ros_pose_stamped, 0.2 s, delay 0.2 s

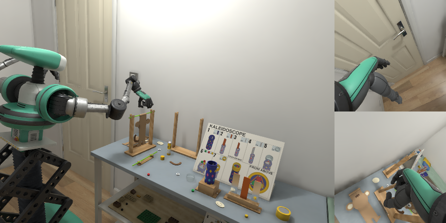R 645 -285 253, 0 -1 -100, 41 -91 1, 14, tips 17 26 107, 17 68 108, 6 43 74, -10 40 66, -21 39 60. L 381 462 379, 0 0 -100, -100 0 0, 96, tips 15 12 123, 21 -106 124, 4 -106 125, -13 -107 122, -28 -104 102. Base. Camera -541 -1252 677, 80 53 -27, 57 -82 8
right_pose: {position: {x: 0.6447, y: -0.2852, z: 0.2530}, orientation: {x: 0.977, y: 0.211, z: 0.000, w: 0.003}}
right_gripper: {position: 0.0144}
right_thumb: {thumb_x: 0.0168, thumb_y: 0.0264, thumb_z: 0.1067}
right_index: {index_x: 0.0170, index_y: 0.0683, index_z: 0.1078}
right_middle: {middle_x: 0.0062, middle_y: 0.0434, middle_z: 0.0741}
right_ring: {ring_x: -0.0098, ring_y: 0.0404, ring_z: 0.0662}
right_little: {little_x: -0.0213, little_y: 0.0389, little_z: 0.0596}
left_pose: {position: {x: 0.3808, y: 0.4621, z: 0.3791}, orientation: {x: 0.707, y: -0.707, z: 0.000, w: 0.001}}
left_gripper: {position: 0.0960}
left_thumb: {thumb_x: 0.0150, thumb_y: 0.0120, thumb_z: 0.1231}
left_index: {index_x: 0.0211, index_y: -0.1057, index_z: 0.1242}
left_middle: {middle_x: 0.0040, middle_y: -0.1062, middle_z: 0.1253}
left_ring: {ring_x: -0.0126, ring_y: -0.1069, ring_z: 0.1215}
left_little: {little_x: -0.0282, little_y: -0.1044, little_z: 0.1022}
base: {forward: 0.0000, left: 0.0000, turn_left: 0.000}

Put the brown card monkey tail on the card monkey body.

right_pose: {position: {x: 0.6066, y: -0.3852, z: 0.2959}, orientation: {x: 0.954, y: 0.301, z: -0.002, w: 0.000}}
right_gripper: {position: 0.0127}
right_thumb: {thumb_x: 0.0172, thumb_y: 0.0272, thumb_z: 0.1066}
right_index: {index_x: 0.0176, index_y: 0.0649, index_z: 0.1078}
right_middle: {middle_x: 0.0062, middle_y: 0.0434, middle_z: 0.0749}
right_ring: {ring_x: -0.0098, ring_y: 0.0399, ring_z: 0.0665}
right_little: {little_x: -0.0208, little_y: 0.0390, little_z: 0.0592}
left_pose: {position: {x: 0.3806, y: 0.4616, z: 0.3796}, orientation: {x: 0.707, y: -0.707, z: 0.000, w: 0.000}}
base: {forward: 0.0000, left: -0.0001, turn_left: 0.000}
